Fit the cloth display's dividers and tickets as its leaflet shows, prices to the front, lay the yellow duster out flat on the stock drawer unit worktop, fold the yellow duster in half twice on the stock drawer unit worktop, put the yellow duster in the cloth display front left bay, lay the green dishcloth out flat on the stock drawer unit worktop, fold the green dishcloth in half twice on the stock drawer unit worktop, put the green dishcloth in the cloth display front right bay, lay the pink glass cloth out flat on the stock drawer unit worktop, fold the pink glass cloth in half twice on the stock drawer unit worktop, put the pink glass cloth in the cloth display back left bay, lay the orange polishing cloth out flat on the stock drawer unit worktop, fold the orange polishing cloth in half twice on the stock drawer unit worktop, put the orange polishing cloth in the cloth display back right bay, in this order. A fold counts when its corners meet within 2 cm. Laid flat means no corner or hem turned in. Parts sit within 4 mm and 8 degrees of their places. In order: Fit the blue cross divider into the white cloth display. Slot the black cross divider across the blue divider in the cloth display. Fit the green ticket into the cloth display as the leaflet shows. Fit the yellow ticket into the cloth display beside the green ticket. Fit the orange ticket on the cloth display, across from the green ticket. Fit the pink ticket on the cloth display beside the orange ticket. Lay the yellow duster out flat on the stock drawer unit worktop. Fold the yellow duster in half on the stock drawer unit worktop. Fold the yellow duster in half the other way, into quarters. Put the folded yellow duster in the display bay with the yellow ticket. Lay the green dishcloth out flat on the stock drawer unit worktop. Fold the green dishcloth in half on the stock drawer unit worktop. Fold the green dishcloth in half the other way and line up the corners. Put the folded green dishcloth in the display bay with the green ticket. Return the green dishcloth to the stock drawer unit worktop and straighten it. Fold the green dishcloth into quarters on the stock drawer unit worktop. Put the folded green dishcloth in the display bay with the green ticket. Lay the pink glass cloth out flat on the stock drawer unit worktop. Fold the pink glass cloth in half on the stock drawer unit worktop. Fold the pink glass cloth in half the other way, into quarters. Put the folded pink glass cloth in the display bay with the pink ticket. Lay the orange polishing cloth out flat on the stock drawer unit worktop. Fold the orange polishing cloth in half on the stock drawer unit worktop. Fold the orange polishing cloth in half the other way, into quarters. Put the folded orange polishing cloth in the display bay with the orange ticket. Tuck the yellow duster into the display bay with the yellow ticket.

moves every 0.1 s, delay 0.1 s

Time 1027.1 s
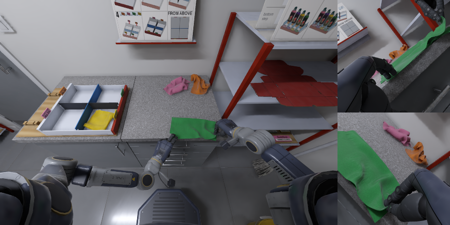C552 R564647331495599516469483593000t514541625i524545624m507547626r490543556l478542551e617597232 L505663320531573560466568435071t515496624i524410625m507409625r490460566l479461559e407614273 E500552

Li500502500m499502500
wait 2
Lm500503500
L500499500
L501496501
L501495502
L502496504
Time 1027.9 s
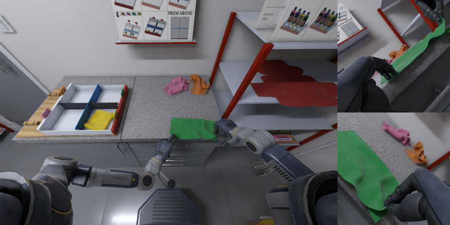C552 R564647331495599516469483593000t514541625i524545624m507547626r490543556l478542551e617597232 L505662320531573560466568435069t515496624i524411625m506412625r490460566l479461559e407614274 E500552

L501498503i500499500m500499500
L500500501
Lm500498500
hold
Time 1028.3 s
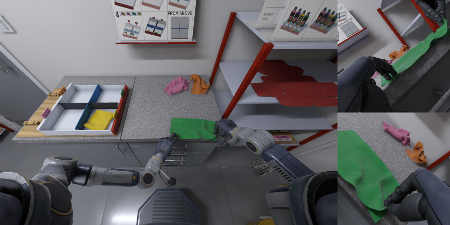C552 R564647331495599516469483593000t514542625i524545624m507547626r490543556l478542551e617597232 L506662322531573560466568435070t515496624i524411625m506411625r490460566l479461559e407614274 E500552

hold
L500500499
L500502499
L499503499
L499502499
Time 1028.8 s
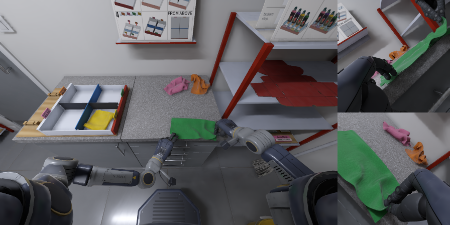C552 R564647331495599516469483593000t514541625i524545624m507547626r490543556l478542551e617597232 L506662322531573560466568435070t515496624i524411625m506410625r490460566l479461559e407614274 E500552

L500501499
L500501499
L499501498m500501500
L499501497
